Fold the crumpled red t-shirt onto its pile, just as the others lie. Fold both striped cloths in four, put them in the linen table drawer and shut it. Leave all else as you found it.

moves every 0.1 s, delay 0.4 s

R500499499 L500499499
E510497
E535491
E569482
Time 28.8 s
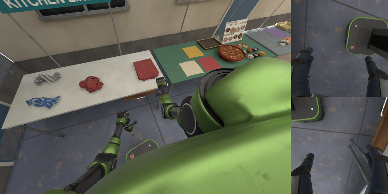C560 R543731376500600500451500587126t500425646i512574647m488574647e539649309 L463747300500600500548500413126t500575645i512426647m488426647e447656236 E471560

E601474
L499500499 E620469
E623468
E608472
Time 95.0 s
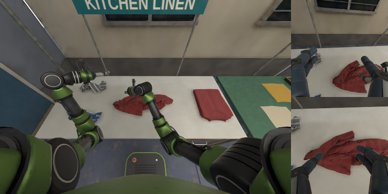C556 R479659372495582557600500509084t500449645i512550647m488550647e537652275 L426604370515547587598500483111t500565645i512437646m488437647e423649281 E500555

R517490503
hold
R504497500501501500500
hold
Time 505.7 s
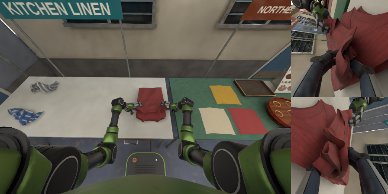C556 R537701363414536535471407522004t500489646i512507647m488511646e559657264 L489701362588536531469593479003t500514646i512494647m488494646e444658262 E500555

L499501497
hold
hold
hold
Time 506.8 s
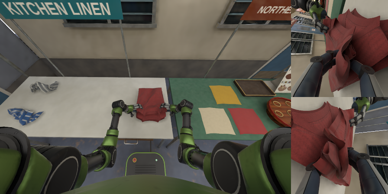C556 R537704360415539535467408521004t500489646i512507647m488511646e559658260 L489704359587539532466592480003t500514646i512494647m488494646e444658258 E500555

R501501491496501499500 L498501493497499502500
R501501491496501499500 L498500493496499502500
R501501490496501499500 L499500493496499501500
R501501491497501498500m500476488 L499501494497499501500
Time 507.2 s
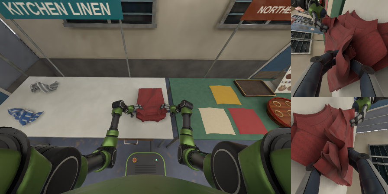C556 R537705358416541535466409524004t500489646i512507647m488511646e558658259 L489705357586540532466591477003t500514646i512495647m488494646e444658257 E500555

R501501492497501499500 L499501494497499501500
R500500493498501499500 L498501495498499501500
L498500496498499501500
hold
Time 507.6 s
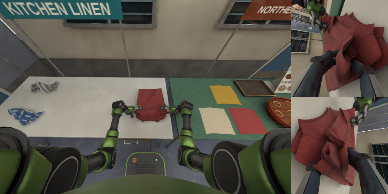C556 R538705356416543535466410528004t500488646i512507647m488511645e558658257 L489705355585543531464590473003t500514646i512495647m488494646e444659257 E500555

R501499498 L499499498
hold
hold
hold
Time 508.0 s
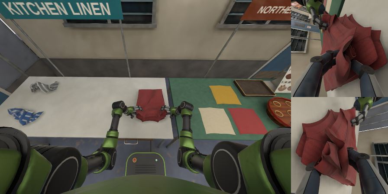C556 R538706354417544534465411531004t500488646i512507647m488511645e557659256 L488706354584544531464589470003t500514646i512495647m488494646e444659256 E500555

hold
R500499499t500532480i500475486m500478490 L500499499t500467481i500525486m500522488
R500498500t500517489i500489493m500490495 L500498499t500482490i500510493m500508495
R499497500t500495498i500510499m500508500 L500497500t500504498i500488499m500488500
R499496500t500483500i500520500m500517501 L500496500t500515500i500478500m500479501
R499496500t500481500i500522500m500518501 L501496500t500517500i500478500m500479501
R499496500t500485500i500515500m500512501 L501496500t500514500
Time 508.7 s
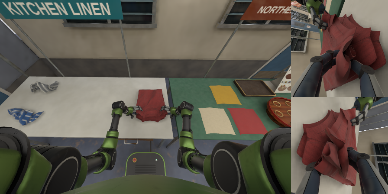C556 R538706353417545534465412531004t500488646i512507647m488511645e557659256 L488706354584545531464588470003t500514646i512494647m488494646e444659256 E500555

R498496500t500495500i500506500m500504500 L502496500t500504500i500495500m500495500
R498496500t500500501i500501500 L501496501
R498496500i500499500 L501496500m500501500
R498496500t500502500 L501496500i500501500
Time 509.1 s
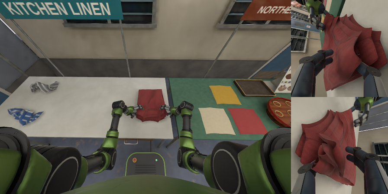C556 R537705354417545535465412531037t500472645i512526646m488527646e557659256 L488705354584545531464588470037t500528645i512474646m488474647e444659256 E500555

R498496500 L501496500
R498496500 L501496500
R499496500 L501496501
R499496501 L501496501
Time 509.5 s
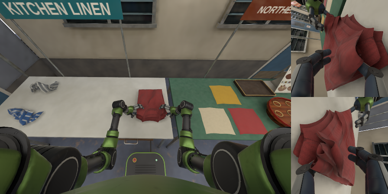C556 R537704354417545535465412531042t500470646i512529646m488529646e557659256 L489704354584545531464588470041t500530645i512471647m488471647e444659256 E500555

R499496501 L501496500
R499496500 L501496500
R499497500
hold
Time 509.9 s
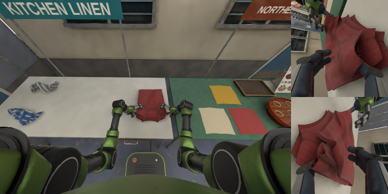C556 R537703354417545534465412531041t500471646i512528646m488529646e557659256 L489703355584545531464588470041t500530645i512472647m488472647e445659257 E500555

hold
hold
hold
R501499499 L499499499
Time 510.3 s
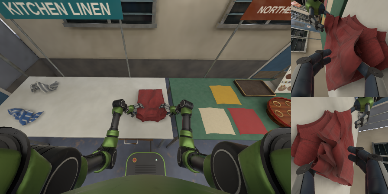C556 R536702355417545534465412531041t500471646i512528646m488529646e557659256 L490702355584545531464588470041t500530645i512472647m488472647e445659257 E500555

R503499499500500499500 L497499499
R505500499 L494500499500500501500
R508500499500500498500 L492500499500500502500
R510500499500500497500 L489501499500500503500
R513500498500500497500 L487500499501500503500
R514500498500500497500 L486501500501500503500
R515501498500500496500 L485501500500500504500
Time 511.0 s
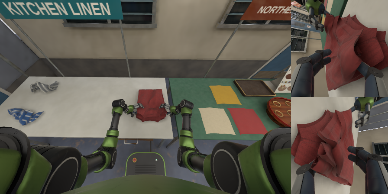C556 R537702355418545534465412531041t500471646i512528646m488529646e557659257 L489702355584545531464588470041t500530645i512472647m488472647e444659257 E500555

R516501499500500496500 L484501499500500504500
R517500499499500496500 L483500499500500504500
R519500499499500496500 L481500499500500504500
R520500499500500496500 L479500500500500504500
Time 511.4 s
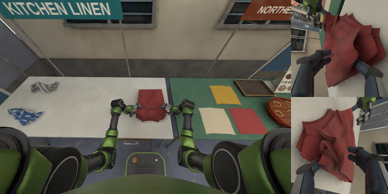C556 R541702354419548534462413531041t500471646i512528646m488529646e558658257 L485702355582548531461587470041t500530645i512472647m488472647e444659257 E500555

R521500498500500496500 L478499500
R522499498500500496500 L476498500500500503500
R523496498 L477496499500500503500
R523493498500500497500 L476494499500500504500
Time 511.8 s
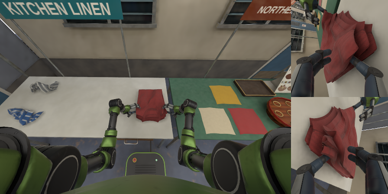C556 R546703354421551534459415532041t500471646i512528646m488529646e559658258 L480703355580551531457585470041t500530645i512472647m488472647e444659257 E500555

R523488497 L477489498
R522484496500500498500 L477484497
R522479495 L478479495
R521475494 L479475495
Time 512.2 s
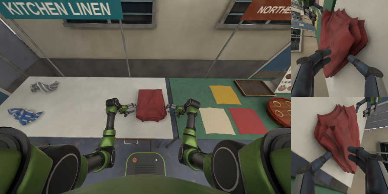C556 R553703354423554534455417532041t500471645i512528646m488529646e560658259 L473702355578554531454584470041t500530645i512472647m488472647e443659257 E500555

R519475494 L481475495
R517477494 L483477495
R513481496 L487481496
R509486497 L490486497
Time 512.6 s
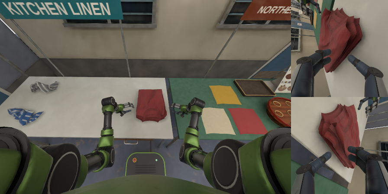C556 R560698353424556534453417532041t500471645i512528646m488529646e561658260 L465698355577556531452583470041t500530645i512472647m488472647e442658257 E500555

R505492498
hold
hold
hold
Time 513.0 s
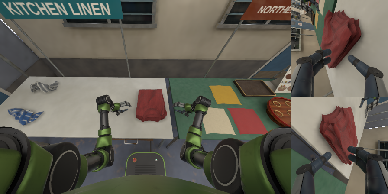C556 R566691352425556534453418532041t500471645i512528646m488529646e563657261 L460691354577556531452582470041t500530645i512472647m488472647e441658258 E500555

R499498500500502500500 L500498499500498500500
R498497502500505501500 L500497501500495499500
R495495505500509501500 L500495503499490498500
R493493507499514502500 L501492505499486497500
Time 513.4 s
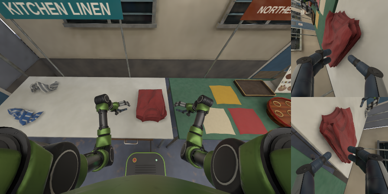C556 R567689351424556534453418532041t500471645i512528646m488529646e563657261 L459689353577556531452582470041t500530645i512472647m488472647e441658258 E500555

R491490510499518503500 L501490507498482496500
R490489512498522504500 L502488508498479495500
R489488512498523505500 L501487508497477495500
R489488511498524506500 L501487507497476494500
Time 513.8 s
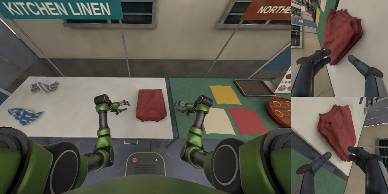C556 R567688353426556538456417535041t500471645i512528646m488529646e563657261 L458688354576555535455583466041t500530645i512472647m488472647e441658257 E500555

R490487510498524506500 L500486506497475493500
R491487509498524507500 L499486505497475493500
R492487507497524507500 L498487504496475492500
R492487505497524508500 L497487503496476492500
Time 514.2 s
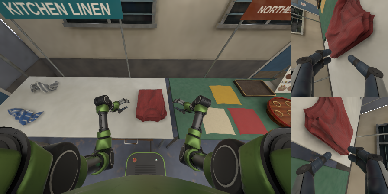C556 R564685357435554553469417546040t500471645i512528646m488529646e561658258 L459685357568553550468584455041t500530645i512472647m488472647e442659255 E500555

R493487503497524508500 L497487502495476492500
R493487502497524509500 L497487500495477491500
R493487500496523509500 L497487498495477491500
R494488499496523510500 L496488497495477491500
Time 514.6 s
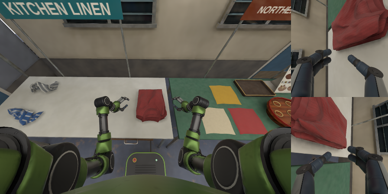C556 R561681361447551568488417554040t500471645i512528646m488529646e559659254 L458680360556550565488583446041t500530645i512472647m488472647e443659251 E500555

R494488497495523510500 L496489495494477490500
R494489496495523511500 L496489494494477490500
R494489494495522511500 L496489493493477490500
R494489492495522511500 L496490491493478489500
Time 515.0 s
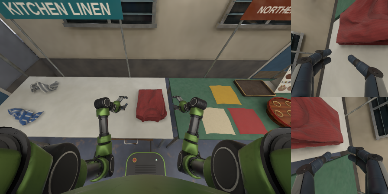C556 R559677362462550578510419557040t500471645i512528646m488529646e557659250 L457677360543550575510580441041t500530645i512472647m488472647e443660247 E500555

R493490490494521511500 L496491490493478489500
R493489489493521512500 L496491488493478489500
R493490487493521513500 L497491487492479488500
R493491486493521513500 L498492486492479488500
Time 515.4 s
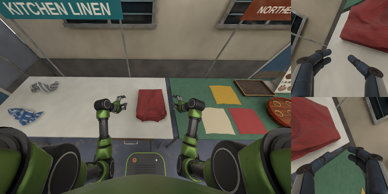C556 R558674361476551583534424556040t500471645i512528646m488529646e555660246 L456673359528552581534573441041t500530645i512472647m488472647e444660244 E500555

R492492484493521513500 L499492485492479488500
R491492483492520513500 L500492483491479488500
R490493481491520514500 L500493482491480488500
R490492480491519514500 L501493481491480487500
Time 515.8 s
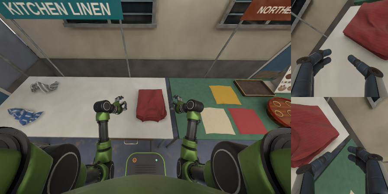C556 R556671358489555583556434551040t500471645i512528646m488529646e554660242 L454671356515556581556563446041t500530645i512472647m488472647e444660240 E500555

R489493478491519514500 L502493480490481487500
R488493477490519514500 L502493479490481487500
R487493476490518515500 L504493478489481486500
R486493475489518515500 L505494477489482486500
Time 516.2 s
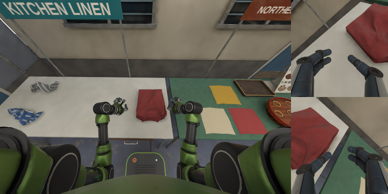C556 R554669353499561579575448542040t500471645i512528646m488529646e553659238 L454669351505562578575550456041t500530645i512472647m488472647e445659237 E500555

R485494474489517515500 L506494476489482486500
R484494473489517515500 L507494475489482486500
R484493472488517515500 L508493474488483486500
R483493471488516515500 L509493474488483486500
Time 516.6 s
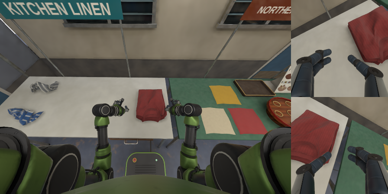C555 R550667345504570572589465529040t500471645i512528646m488529646e553659234 L454667344499571571589533469041t500530645i512472647m488472647e445659233 E500555

R484493473488515514500 L509493475489485487500
R485494475490513513500 L508494478490486488500
R488495480492510510500 L506495482492490491500
R492496485494507508500 L505497487494493494500
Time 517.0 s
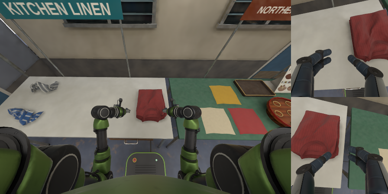C555 R545665337505579561597483515040t500471645i512528646m488529646e553659230 L456665337498579561597516484041t500530645i512472647m488472647e445659230 E500555

R495498491 L503498492497496496500
hold
hold
hold
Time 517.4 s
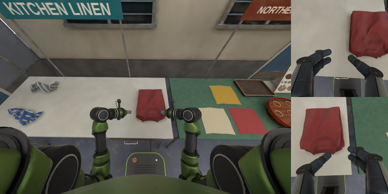C555 R540664330502585552600497502040t500471645i512528646m488529646e553658226 L459664330499586552600503497041t500530645i512472647m488472647e445658227 E500555

hold
B500501500
B500504500
B500508500
B501512500
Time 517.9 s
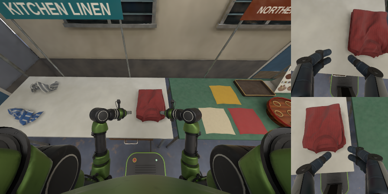C555 R540664328500587550600500500040t500471645i512528646m488529646e554658225 L459663329500587550600500500041t500530645i512472647m488472647e445658226 E500555

B501516499
B501520499
B500524499
R499499499 B501529500
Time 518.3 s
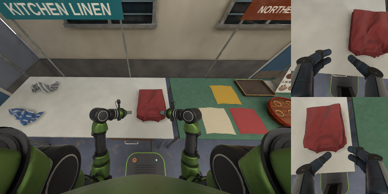C555 R539664328500587550600500500040t500471645i512528646m488529646e553658225 L459663329500586550600500500041t500530645i512472647m488472647e444658226 E500555

B501533499
L498500499 B501536499
B501539499
B502543499
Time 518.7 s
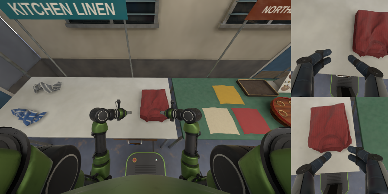C556 R539664328500587550600500500040t500471645i512528646m488529646e554658225 L459663329500587550600500499041t500530645i512472647m488472647e446658226 E500555

B502546499
B502549499
B502553499
B502556498
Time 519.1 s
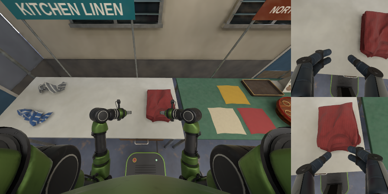C555 R539663328500587550600500500040t500471645i512528646m488529646e555658225 L459663329500586550600500499041t500530645i512472647m488472647e447658226 E500555

B502559498
B502561499
B502563499
B502565498
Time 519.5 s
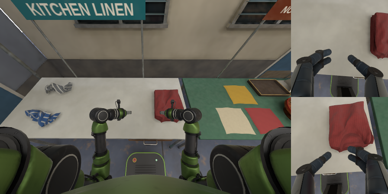C555 R539664328500587550600500500040t500471645i512528646m488529646e556658225 L459663329500586550600500499041t500530645i512472647m488472647e447658226 E500555

B503568498
B503569498
B503571498
B502572498
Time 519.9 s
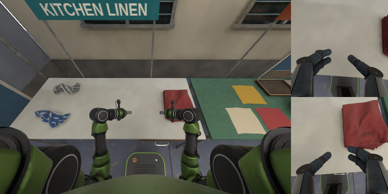C555 R540663328500587550600500500040t500471645i512528646m488529646e557658225 L459663329500586550600500499041t500530645i512472647m488472647e448658226 E500555

B502573498
B503574499
B503575499
B503575498
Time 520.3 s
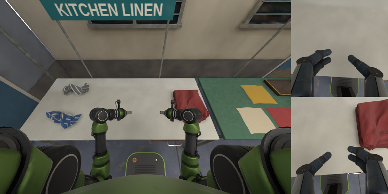C555 R539664328500587550600500500040t500471645i512528646m488529646e557658225 L459663329500586550600500499041t500530645i512472647m488472647e448658226 E500555

B503575498
B503576498
B502575498
B502575498
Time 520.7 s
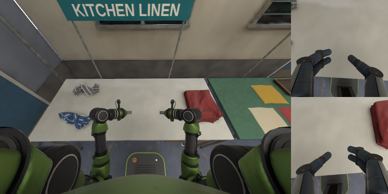C555 R540663328500587550600500500040t500471645i512528646m488529646e557658226 L459663329500586550600500499041t500530645i512472647m488472647e449658226 E500555

B503574498
B503573498
B503571498
B503570498
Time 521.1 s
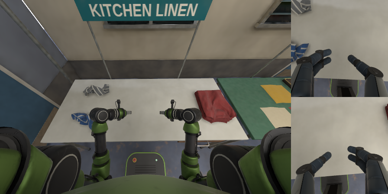C556 R540663328500587550600500500040t500471645i512528646m488529646e558658225 L459663329500587550600500499041t500530645i512472647m488472647e449658226 E500555

B503568498
B502567499
B502565499
B502562498
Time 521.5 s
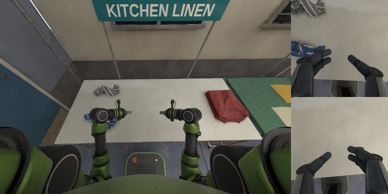C555 R540663328500587550600500500040t500471645i512528646m488529646e558658225 L460663329501586550600500499041t500530645i512472647m488472647e449658226 E500555

B502559498
B502557499
B502555499
B502552499
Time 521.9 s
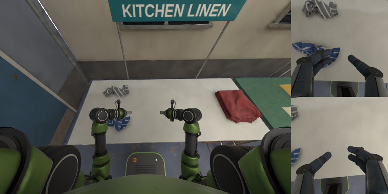C555 R540663328500587550600500500040t500471645i512528646m488529646e557658225 L460663329501586550600500499041t500530645i512472647m488472647e448658226 E500555

B502548499
B502545499
B501541498
B501538499
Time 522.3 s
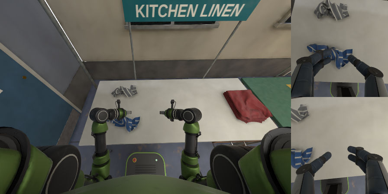C555 R540663328500587550600500500040t500471645i512528646m488529646e556658225 L459663329501586550600500499041t500530645i512472647m488472647e448658226 E500555

B501534499
B501530499
B501526499
B501523500
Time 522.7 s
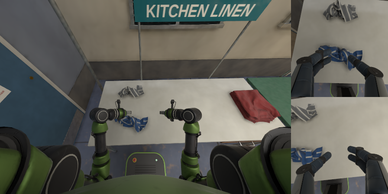C556 R540663328500587550600500500040t500471645i512528646m488529646e556658225 L460664329501587550600500499041t500530645i512472647m488472647e447658226 E500555

B501519500
B501514500
B500510499
B500506500
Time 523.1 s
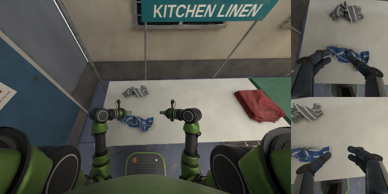C555 R540663328500587550600500500040t500471645i512528646m488529646e555658225 L460663329501586550600500499041t500530645i512472647m488472647e447658226 E500555

hold
hold
hold
hold
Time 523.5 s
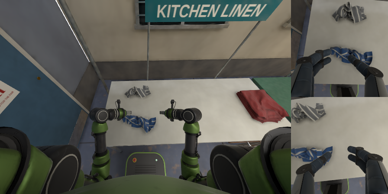C556 R540663328500587550600500500040t500471645i512528646m488529646e554658225 L460664329501587550600500499041t500530645i512472647m488472647e446658226 E500555

hold
R498503501499500500500t500502500i500499500m500499500 L497503501499500500500t500499500i500502500m500502500
R496508503498500500500t500505500i500496500m500496500 L495507504498500500500t500495500i500505500m500505500
R492516506495500500500 L491514509495499500500m500505500
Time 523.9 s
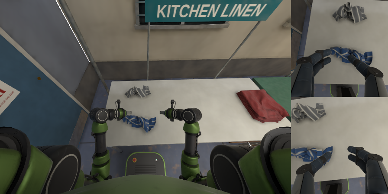C555 R539664328500587550600500500040t500471645i512528646m488529646e553658225 L459663329500586550600500499041t500530645i512472647m488472647e444658226 E500555

R489523509493499500500i500496500m500496500 L487520513493499500500t500497500i500502500m500502500
R485531513491499500500t500505498i500496499m500496499 L482527518491499500500t500490497i500508498m500508498
R482537516489499500500t500501500i500498500m500498500 L478532522489499500500t500496499i500503499m500503499
R480541517488499500500t500504499i500497500m500498500 L476536524488499500500t500501500i500500501m500499500
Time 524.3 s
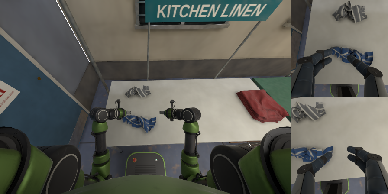C555 R539665329500587549600500500035t500474645i512526646m488526646e554658226 L459665330500587549600500499035t500527645i512475647m488475647e445658227 E500555

R479542518488498500500t500498501i500500501m500500501 L475537524487499500500t500504502i500497501m500497501
R480542518488498500500 L475537524487499500500
R480542518488498500500 L475537524487498500500
R480542517488499500500 L476537524488498500500
